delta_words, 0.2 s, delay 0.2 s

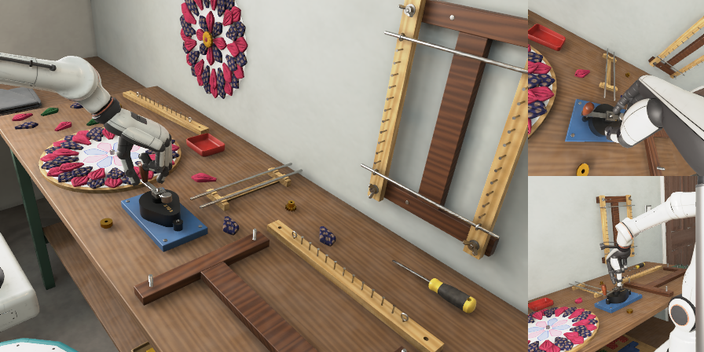R -254 602 1001, -2 100 -1, 96 2 29, 21, tips 21 36 177, 21 96 178, 9 62 106, -14 57 94, -30 56 85. Base. Camera 1524, 3 50 86, 100 -5 0

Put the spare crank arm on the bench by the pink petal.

R right 16 down 1 away 6 tipaway 1 ccw 18t500500500i500501500m500500500r499500500l501500500 B500500500
